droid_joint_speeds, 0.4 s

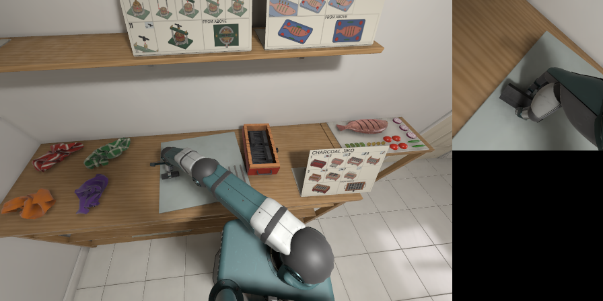R joints -54 90 39 35 39, 433 578 35, -44 4 -90, 85 32 -41, 19, tips 15 22 124, 15 69 125, 7 44 74. Torso joints 852. Base. Head 7 55. Camera 12 182 953, 57 7 -82, 12 -99 0

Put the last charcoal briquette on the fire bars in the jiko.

[0.01, -0.06, 0.09, -0.03, 0.01, 0.98, 0.001, 0.023, -0.005, 0.004, -0.023, -0.005, 0.000, 0.000, -0.009, 0.000, 0.000, 0.000, 0.000, 0.00, 0.00]
